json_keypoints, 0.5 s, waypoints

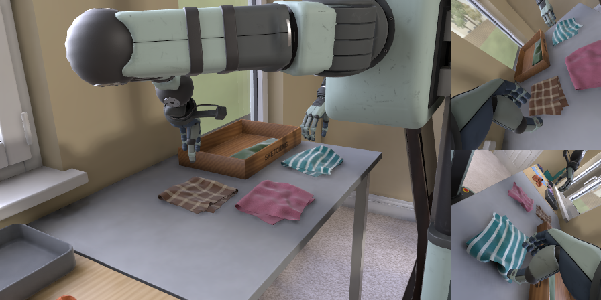R 347 -418 820, 2 3 -100, 24 97 3, 48, tips 12 10 105, 18 69 105, 3 71 105, -11 71 102. L 428 94 912, 5 -8 -100, -54 84 -9, 40, tips 12 -13 104, 18 -66 105, 3 -65 106, -10 -66 102. Base. Camera -142 781 1223, 54 -77 -33, -83 -56 -4
{"right": {"points": [345.4, -421.5, 939.6, 339.1, -451.4, 818.7, 355.4, -385.5, 820.6], "thumb": [12.5, 9.6, 104.8], "index": [17.5, 69.4, 105.4], "middle": [3.3, 70.8, 105.1], "ring": [-10.7, 70.7, 102.5]}, "left": {"points": [422.2, 103.4, 1031.5, 411.8, 119.1, 909.3, 443.9, 68.8, 914.7], "thumb": [12.1, -13.1, 104.5], "index": [17.6, -65.7, 105.1], "middle": [3.4, -65.4, 105.6], "ring": [-10.4, -66.2, 102.2]}, "base": [0.0, 0.0, 0.000]}

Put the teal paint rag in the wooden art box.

{"right": {"points": [328.5, -426.3, 921.5, 326.8, -454.1, 800.6, 332.7, -391.3, 802.6], "thumb": [12.5, 10.0, 103.8], "index": [17.6, 68.5, 105.4], "middle": [3.3, 69.1, 105.2], "ring": [-10.7, 68.7, 102.5]}, "left": {"points": [422.1, 103.9, 1031.5, 411.6, 119.5, 909.3, 443.7, 69.2, 914.8], "thumb": [12.2, -12.9, 104.5], "index": [17.5, -65.8, 105.1], "middle": [3.4, -65.5, 105.5], "ring": [-10.4, -66.6, 102.2]}, "base": [0.1, -0.2, 0.000]}
